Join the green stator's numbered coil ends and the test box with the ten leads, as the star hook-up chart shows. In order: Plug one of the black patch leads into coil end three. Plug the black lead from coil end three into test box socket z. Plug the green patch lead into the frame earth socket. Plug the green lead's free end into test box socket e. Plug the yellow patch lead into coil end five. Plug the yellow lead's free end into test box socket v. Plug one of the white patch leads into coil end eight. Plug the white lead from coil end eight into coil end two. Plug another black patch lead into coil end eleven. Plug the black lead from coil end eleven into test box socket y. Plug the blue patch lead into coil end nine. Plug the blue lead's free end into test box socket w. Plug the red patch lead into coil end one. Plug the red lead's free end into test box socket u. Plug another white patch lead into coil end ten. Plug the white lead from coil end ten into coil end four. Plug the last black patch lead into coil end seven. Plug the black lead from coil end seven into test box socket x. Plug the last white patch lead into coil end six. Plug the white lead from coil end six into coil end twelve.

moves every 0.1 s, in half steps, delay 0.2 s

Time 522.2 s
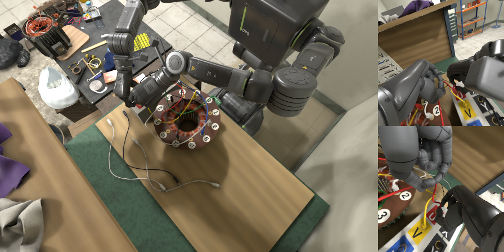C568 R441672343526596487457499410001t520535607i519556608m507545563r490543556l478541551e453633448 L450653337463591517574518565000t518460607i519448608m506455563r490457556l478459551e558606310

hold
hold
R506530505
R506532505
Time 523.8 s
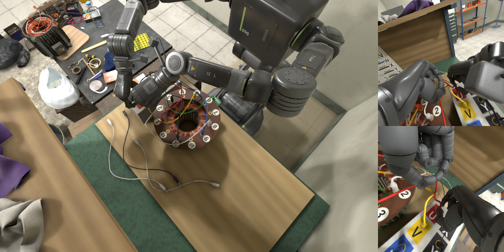C568 R441674343526596488457500410002t519534606i519557608m507545563r490544556l478541551e453633448 L450653337463591517574518565000t518460607i519448608m506455563r490457556l478459551e558606310

Rt499493500i499509500m500499505r500498505l501499504
Rt498495500m500500506r500499504l501499503
Rm500500506r500498506l501498504
Rm500500506r500499505l501499503
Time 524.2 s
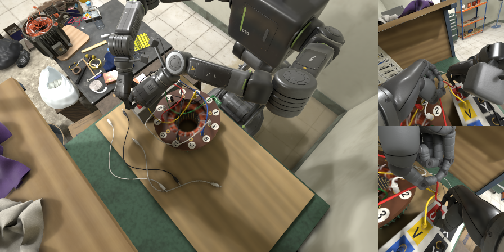C568 R441674343526596488457500410012t519527606i518565608m507544566r490542559l478541554e453633448 L450653337463591517574518565000t518460607i519448608m506455563r490457556l478459551e558605310

Rm500499505l501499503
R502496501
R489488508499494497500r500500502l500500502
R474480516497486494500
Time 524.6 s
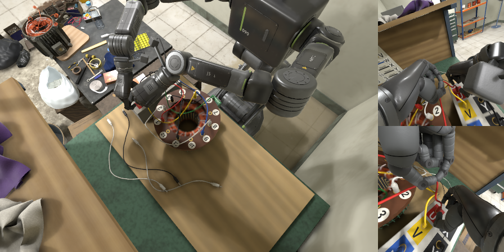C568 R441674343526596488457500410014t518526606i518567608m507544573r490541564l479539558e453633448 L450653337463591517574518565000t518460607i519448608m506455563r490457556l478459551e558605310

R466478518495482493500
R468480517497482494500
R481486510498488495500
R495492504
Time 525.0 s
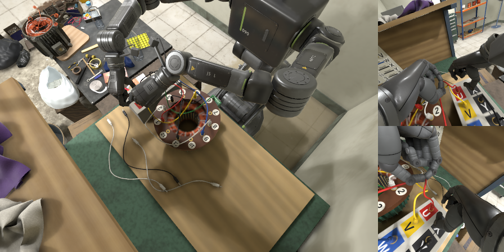C568 R436671346531594488465500406014t518526606i518567608m507544574r490541566l478539559e453634449 L450653337463591517574518565000t518460607i519448608m506455563r490457556l478459551e558605310

hold
hold
hold
hold
